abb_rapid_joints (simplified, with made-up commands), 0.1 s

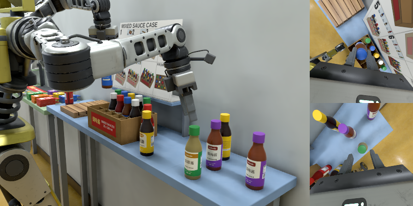R joints 125 107 -116 116 -106 89 -140, 326 -506 186, 23 -13 -96, -51 -86 0, 50. L joints 125 19 -103 106 -70 90 -54, 389 57 310, 18 18 -97, 70 -71 0, 29. Torso joints 429. Base. Camera -213 -1031 390, 61 76 -23, 78 -62 0
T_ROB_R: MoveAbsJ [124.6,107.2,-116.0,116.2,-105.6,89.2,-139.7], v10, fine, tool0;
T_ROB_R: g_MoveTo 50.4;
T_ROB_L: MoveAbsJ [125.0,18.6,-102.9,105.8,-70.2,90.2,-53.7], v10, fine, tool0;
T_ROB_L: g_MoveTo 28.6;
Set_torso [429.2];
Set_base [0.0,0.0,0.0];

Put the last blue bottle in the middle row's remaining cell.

T_ROB_L: MoveAbsJ [124.6,18.7,-103.2,106.2,-70.8,89.7,-53.4], v20, fine, tool0;
T_ROB_L: g_MoveTo 1.3;
Set_base [-0.1,0.0,0.0];
